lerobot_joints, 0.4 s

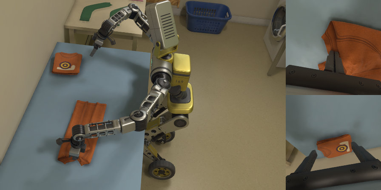R joints 117 36 -97 104 -90 83 -113, 492 -121 164, 43 1 -90, -1 100 0, 99. L joints 106 72 -114 57 101 -78 -19, 454 602 15, 14 0 -99, -3 -100 0, 2. Torso joints 242. Base. Camera 180 1479 1368, -2 -72 -70, -99 -7 10
{"right_j1.pos": 116.8, "right_j2.pos": 35.9, "right_j3.pos": -96.9, "right_j4.pos": 104.0, "right_j5.pos": -90.2, "right_j6.pos": 83.4, "right_j7.pos": -112.5, "right_grip.pos": 90, "left_j1.pos": 106.5, "left_j2.pos": 72.4, "left_j3.pos": -113.8, "left_j4.pos": 57.0, "left_j5.pos": 100.9, "left_j6.pos": -78.2, "left_j7.pos": -18.7, "left_grip.pos": 2, "t1.pos": 241.6, "forward.pos": 0.0, "left.pos": 0.0, "turn_left.pos": 0.0}

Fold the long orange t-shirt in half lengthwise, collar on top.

{"right_j1.pos": 116.8, "right_j2.pos": 35.9, "right_j3.pos": -96.9, "right_j4.pos": 104.0, "right_j5.pos": -90.2, "right_j6.pos": 83.4, "right_j7.pos": -112.5, "right_grip.pos": 90, "left_j1.pos": 109.6, "left_j2.pos": 73.6, "left_j3.pos": -113.6, "left_j4.pos": 62.0, "left_j5.pos": 95.4, "left_j6.pos": -79.7, "left_j7.pos": -14.1, "left_grip.pos": 3, "t1.pos": 241.5, "forward.pos": 0.1, "left.pos": 0.0, "turn_left.pos": 0.0}
